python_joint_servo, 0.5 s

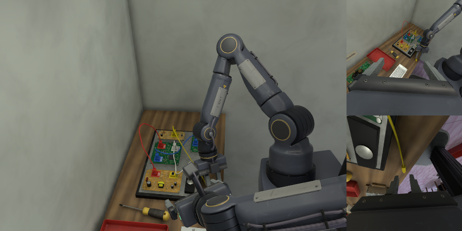R joints 57 46 38 127 131 -32 97, 304 -209 839, -9 43 -90, -98 -22 0, 29. L joints -10 10 -5 107 38 57 93, 429 62 1166, 14 -78 -61, -96 -27 13, 110. Torso joints 564. Base. Camera 496 543 1778, -6 -79 -61, -99 12 -5
right.servo_j([0.986, 0.794, 0.655, 2.210, 2.295, -0.554, 1.696])
right.gripper.move(0.029)
left.servo_j([-0.166, 0.182, -0.081, 1.867, 0.669, 0.994, 1.618])
left.gripper.move(0.110)
torso.move(0.564)
base.move(0.000, 0.000, 0.000)

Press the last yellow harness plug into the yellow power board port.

right.servo_j([0.923, 0.894, 0.526, 2.168, 2.191, -0.467, 1.747])
